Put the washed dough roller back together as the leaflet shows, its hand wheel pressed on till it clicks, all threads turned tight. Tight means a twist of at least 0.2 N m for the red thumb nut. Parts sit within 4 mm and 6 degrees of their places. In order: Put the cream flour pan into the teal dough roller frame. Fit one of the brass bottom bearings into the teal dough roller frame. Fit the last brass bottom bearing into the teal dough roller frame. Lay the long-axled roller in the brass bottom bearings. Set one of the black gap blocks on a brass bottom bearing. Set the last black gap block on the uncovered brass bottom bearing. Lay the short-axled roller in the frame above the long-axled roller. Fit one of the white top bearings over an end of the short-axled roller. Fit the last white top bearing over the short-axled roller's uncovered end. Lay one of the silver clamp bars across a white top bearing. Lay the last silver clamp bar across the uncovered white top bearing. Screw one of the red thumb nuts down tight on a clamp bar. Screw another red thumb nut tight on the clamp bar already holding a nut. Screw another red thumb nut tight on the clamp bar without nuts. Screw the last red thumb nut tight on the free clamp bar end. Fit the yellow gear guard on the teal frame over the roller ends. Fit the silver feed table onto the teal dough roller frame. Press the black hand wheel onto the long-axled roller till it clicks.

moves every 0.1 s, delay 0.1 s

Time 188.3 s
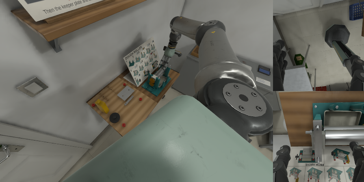C557 R565647423500600502442501419126t500429647i523599632m500573647r477600632e574553351 L369548211501600500580499559126t500576645i523426647m500426647r477426647e421481156 E464556

R498497496t500498499m500499500
R491490488t500504500m500495500
R483483477t500504500
R474486466t500504500m500496500
R468493459t500503501i500499501m500495502r500500501
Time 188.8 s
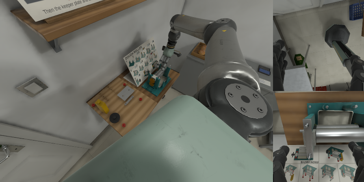C557 R558642414500600502442502419121t500430646i523603629m500568647r477602629e584550346 L369548211501600499580499559126t500576645i523426647m500426647r477426647e421481156 E464556

R465497457t500499499i500500501m500500499r500501500e516496491 Le498499502
R464499457t500501501m500496501
R465499458t500508502i500496503m500487502r500496503
R466500457498501501500t500501500i500499500m500499500r500499500
R466499456t500499499i500501499m500504499r500502498
